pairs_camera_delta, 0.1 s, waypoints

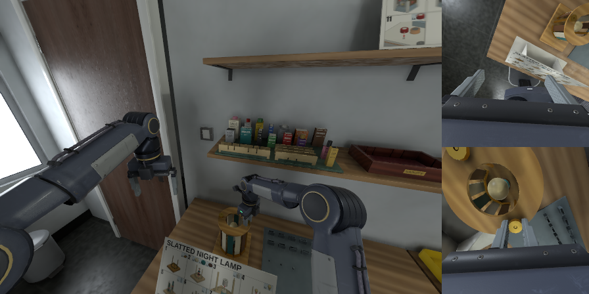R 127 353 701, 0 91 42, 71 -30 64, 23. L -210 145 484, 0 91 41, 100 -2 5, 110. Base. Camera 1592, 0 -91 -41

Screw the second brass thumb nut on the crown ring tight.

R: position x=+0 y=+0 z=-1 rotation rx=-0.1 ry=+0.1 rz=+0.1 grip=+14 | L: position x=+0 y=+0 z=+0 rotation rx=+0.1 ry=+0.0 rz=+0.0 | base forward=+0 left=+0 turn_left=+0.0
